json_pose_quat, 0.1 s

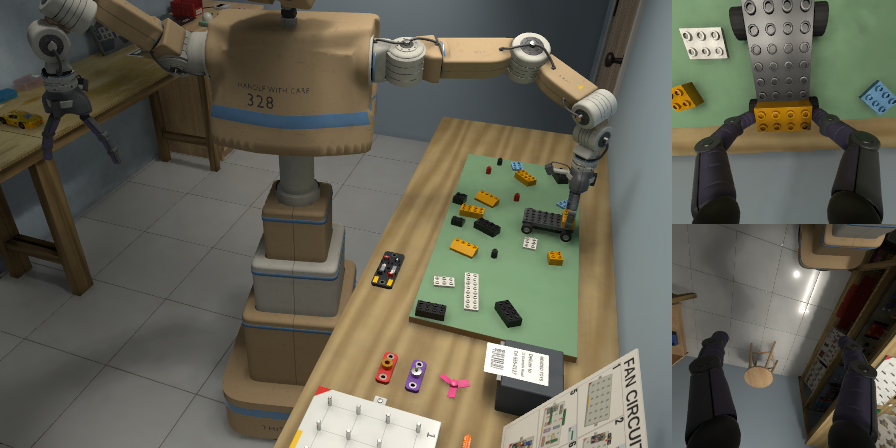R 405 -368 348, 0 0 -100, 0 100 0, 126, tips 0 -74 146, 0 74 147. L 83 734 71, 0 -1 -100, -97 25 0, 63, tips 0 40 145, 0 -40 146. Base. Camera 1374 272 892, -82 -10 -57, -12 99 0
{"right": {"position": [0.405, -0.368, 0.348], "rotation": [0.001, 0.000, 1.000, 0.000], "gripper": 0.126, "thumb": [0.000, -0.074, 0.146], "index": [0.000, 0.074, 0.147]}, "left": {"position": [0.083, 0.734, 0.071], "rotation": [0.001, 0.613, -0.790, 0.003], "gripper": 0.063, "thumb": [0.000, 0.040, 0.145], "index": [0.000, -0.040, 0.146]}, "base": [0.000, 0.000, 0.000]}

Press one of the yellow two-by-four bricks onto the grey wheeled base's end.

{"left": {"position": [0.083, 0.735, 0.070], "rotation": [0.002, 0.613, -0.790, 0.003], "gripper": 0.072, "thumb": [0.000, 0.045, 0.145], "index": [0.000, -0.044, 0.146]}}
